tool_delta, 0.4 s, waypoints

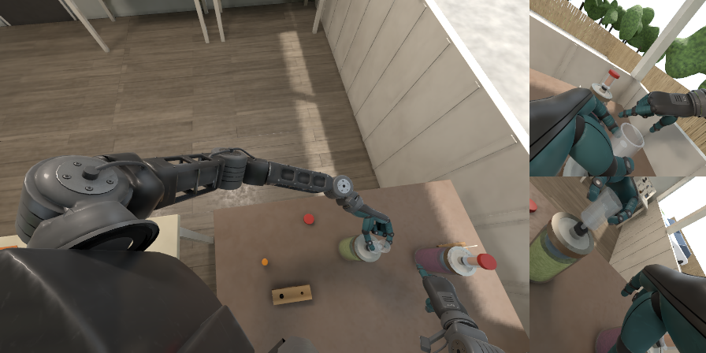R 489 702 -93, 34 94 1, 2 -1 100, 72, tips 15 -12 123, 15 106 123, 7 43 74, -10 41 66. L 360 671 28, 12 36 -93, -99 1 -13, 19, tips 17 -23 124, 17 -69 125, 7 -45 62, -10 -43 56. Base. Head 52 69. Camera 921, 0 93 36, 100 0 0

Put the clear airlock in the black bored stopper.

R500500500t501500500m500500500r500500499 L495500502500500500485t502473492i503526491m500500500r500500500 B500500500
